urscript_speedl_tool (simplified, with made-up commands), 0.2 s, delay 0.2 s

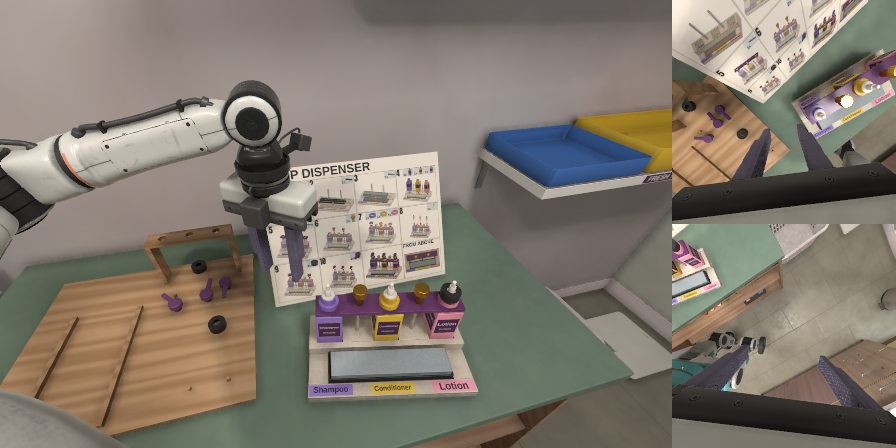R 470 179 -62, 0 100 0, 90 0 -44, 128. L -93 363 343, 1 100 1, 93 0 -36, 49. Base. Head 26 38. Camera 566, 0 62 79, 100 0 0

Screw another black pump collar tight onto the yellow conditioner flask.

right: speedl(in_tool([0.000, 0.000, 0.000, 0.00, 0.00, 0.00]), a=5)
right: rq_move(0)
left: speedl(in_tool([-0.022, -0.246, 0.103, -0.03, 0.02, -0.99]), a=5)
left: rq_move(158)
set_base([0.000, 0.000, 0.00])
set_head([0.00, 0.00])
